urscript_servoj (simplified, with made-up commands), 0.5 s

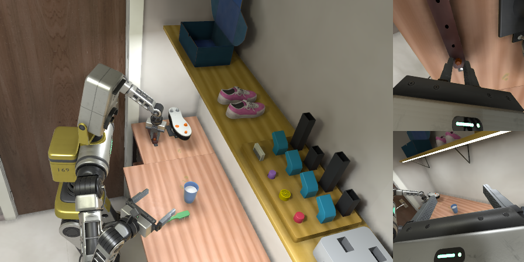R joints 12 54 62 119 -58 88 -13, 300 -360 1300, 68 73 -7, 73 -68 2, 110. L joints 48 87 -81 98 -98 57 88, 317 482 803, 0 0 -100, 96 -26 0, 25. Torso joints 438. Base. Camera 226 -1117 2315, 15 73 -66, 99 -8 14
right: servoj([0.2039, 0.9483, 1.0863, 2.0697, -1.0197, 1.5392, -0.2235])
right: rq_move(0)
left: servoj([0.8331, 1.5155, -1.4175, 1.7097, -1.7024, 1.0019, 1.5333])
left: rq_move(197)
set_torso([0.438])
set_base([0.000, 0.000, 0.0000])

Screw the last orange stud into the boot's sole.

left: servoj([0.8214, 1.5031, -1.4248, 1.6942, -1.7068, 0.9838, 1.5316])
left: rq_move(255)
